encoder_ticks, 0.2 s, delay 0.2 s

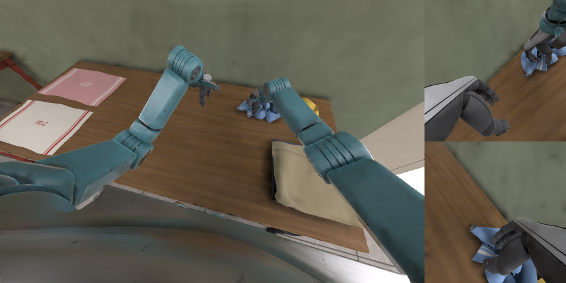R joints 65 -3 -47 38 27 -51 17, 678 -45 853, 1 0 -100, 96 27 1, 34, tips 15 23 125, 21 71 126, 4 71 125. L joints 44 13 -24 103 11 -97 27, 563 164 963, 0 0 -100, -100 -2 0, 45, tips 15 -17 124, 21 -77 125, 4 -77 125. Torso joints 323. Base. Head 15 58. Camera 129 18 1364, 51 14 -85, 26 -97 0
2790,2017,1518,2475,2353,1466,2243,34,15,23,125,21,71,126,4,71,125,2543,2195,1770,3217,2176,939,2358,45,15,-17,124,21,-77,125,4,-77,125,323,0,0,2048,2219,2709

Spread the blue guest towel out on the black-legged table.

2785,2009,1518,2452,2350,1487,2240,34,15,23,124,21,71,126,4,71,126,2543,2195,1770,3217,2176,939,2358,45,15,-16,124,21,-76,125,4,-76,125,323,0,0,2048,2218,2708
